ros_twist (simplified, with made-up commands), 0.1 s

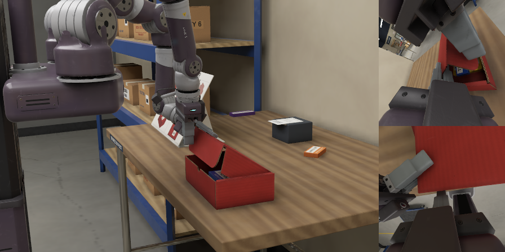R 365 97 137, 2 14 -99, -3 -99 -14, 0. L 441 112 135, 38 -86 -33, -59 5 -81, 7. Base. Camera -56 -1198 494, 30 93 -23, 95 -32 -3

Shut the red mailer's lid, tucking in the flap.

right_twist: {linear: {x: 0.002, y: 0.002, z: -0.064}, angular: {x: 0.00, y: 0.00, z: 0.00}}
right_gripper: {position: 0.000}
left_twist: {linear: {x: -0.017, y: 0.005, z: -0.043}, angular: {x: -0.05, y: -0.49, z: 0.03}}
left_gripper: {position: 0.005}
cmd_vel: {linear: {x: 0.000, y: 0.000}, angular: {z: 0.00}}
